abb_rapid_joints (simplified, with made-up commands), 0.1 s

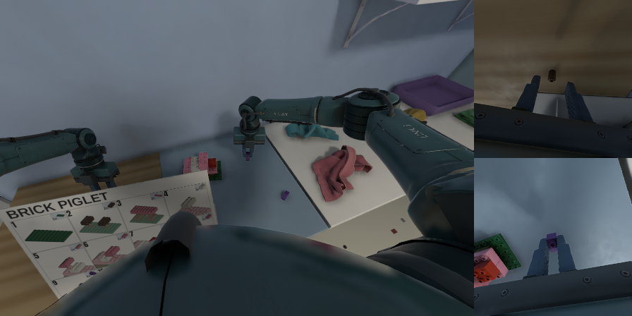R joints 75 28 -99 67 -96 70 56, 549 -184 829, 0 1 -100, -26 -97 -1, 14. L joints 82 31 -121 52 110 -78 4, 502 324 817, -33 6 -94, -23 -97 2, 40. Torso joints 441. Base. Head -15 50. Camera 104 -20 1365, 62 -17 -77, -26 -97 0
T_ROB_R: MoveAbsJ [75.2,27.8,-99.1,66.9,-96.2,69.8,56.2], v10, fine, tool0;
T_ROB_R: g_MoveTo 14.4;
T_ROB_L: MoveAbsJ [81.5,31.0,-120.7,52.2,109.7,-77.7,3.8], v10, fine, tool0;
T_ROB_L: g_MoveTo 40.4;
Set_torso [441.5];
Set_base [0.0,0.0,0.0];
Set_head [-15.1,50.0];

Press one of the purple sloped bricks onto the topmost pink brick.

T_ROB_R: MoveAbsJ [76.1,26.2,-99.1,67.8,-96.0,70.9,49.0], v150, fine, tool0;
T_ROB_R: g_MoveTo 0.3;
Set_base [0.1,0.1,0.0];
Set_head [-15.0,49.9];
